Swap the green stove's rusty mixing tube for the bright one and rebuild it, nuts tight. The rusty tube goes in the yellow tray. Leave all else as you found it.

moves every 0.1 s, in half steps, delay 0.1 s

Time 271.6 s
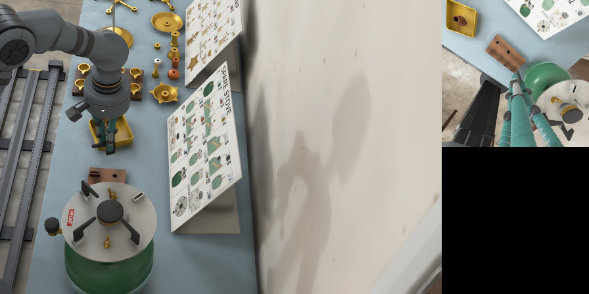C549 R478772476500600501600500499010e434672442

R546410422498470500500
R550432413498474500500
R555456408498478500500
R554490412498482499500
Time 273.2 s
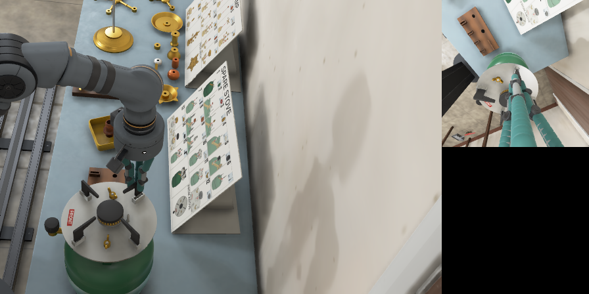C549 R496769444500600500596500529010e442676429

R500508498
R500508500
R500508500e500506494
hold
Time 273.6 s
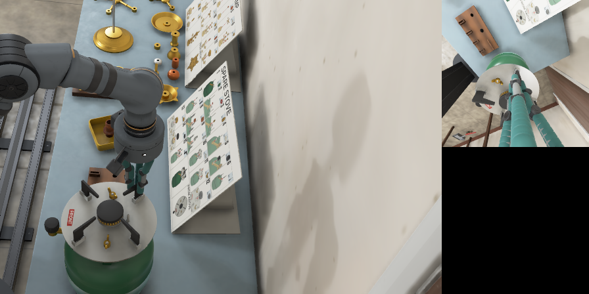C549 R496771444500600499596500528010e442676429

hold
R500500500
hold
R500502500
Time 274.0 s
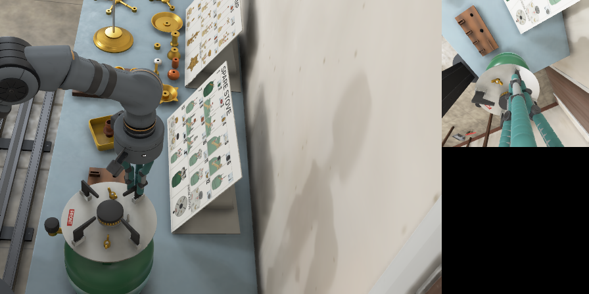C549 R496771444500600499596500529010e442677429

R500506500
R500510500
R500512500
R500512500
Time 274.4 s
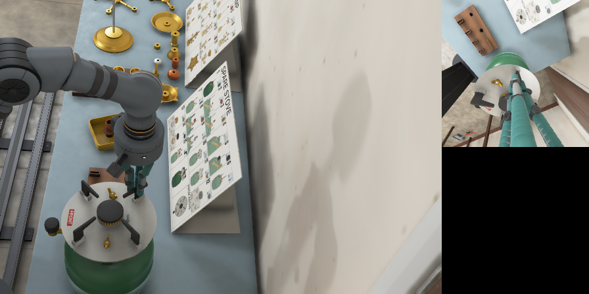C549 R496773444500600499596500529010e443677429

hold
hold
R500500500
hold
hold
R500502500
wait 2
R500504500500500500515
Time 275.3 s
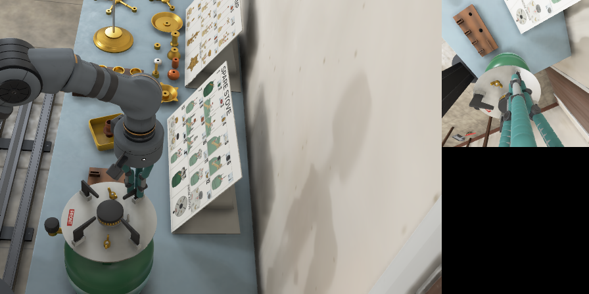C549 R496774444500600499596500529010e443677429

hold
hold
hold
hold
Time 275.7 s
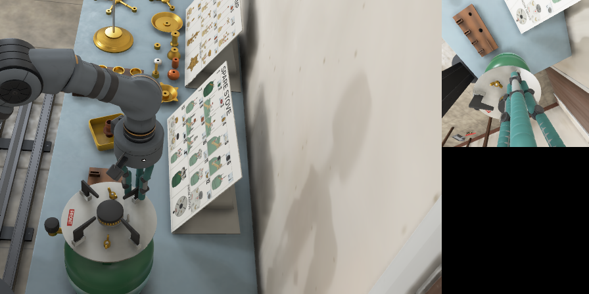C549 R496775444500600499596500529025e443678429

hold
R500486500
R500462500
R499438502
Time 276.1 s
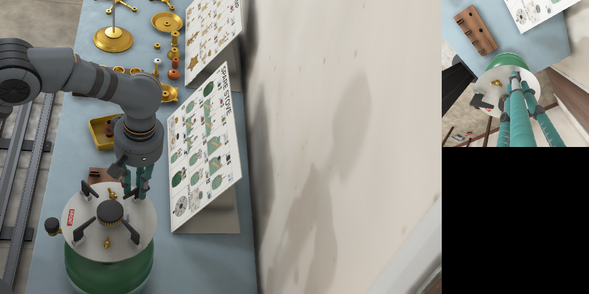C549 R496772444500600499596500529025e443677429

R496422507
R489414521500498500500
R481412540
R478420551
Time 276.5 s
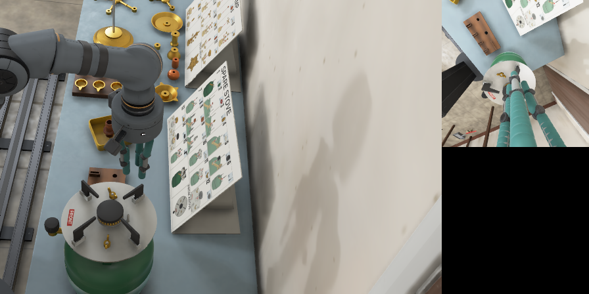C549 R494752449501600500596499529025e437672430

R477434549
R483456537
hold
R500498502
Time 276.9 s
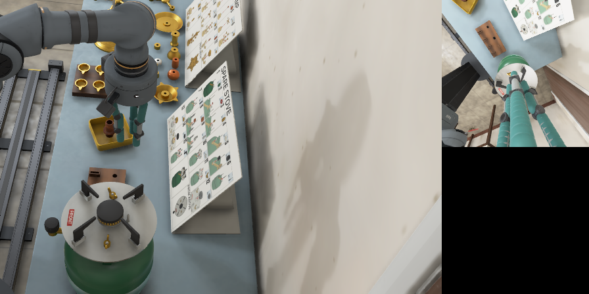C549 R490742457501600499596499529025e435670435

hold
hold
hold
hold
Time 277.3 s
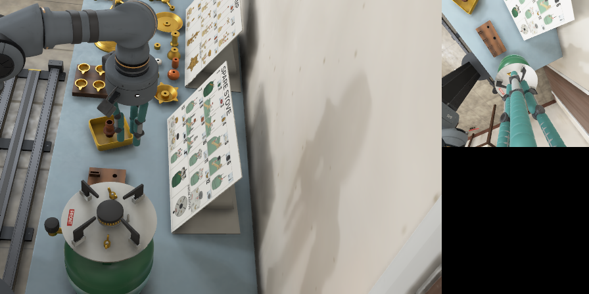C549 R490742457501600499596500529025e435671435

hold
hold
hold
hold
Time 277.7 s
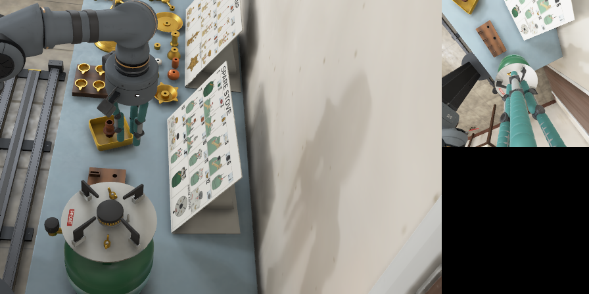C549 R490742457500600499596500529025e435671435

hold
hold
hold
hold
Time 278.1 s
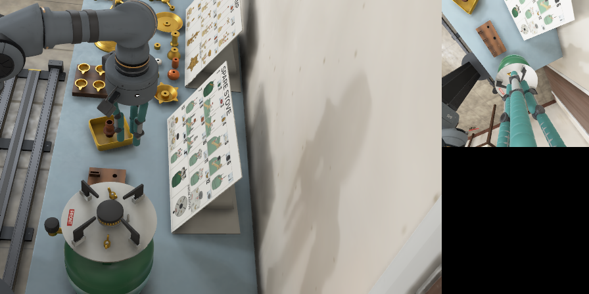C549 R490742457500600499596500529025e435671435

done
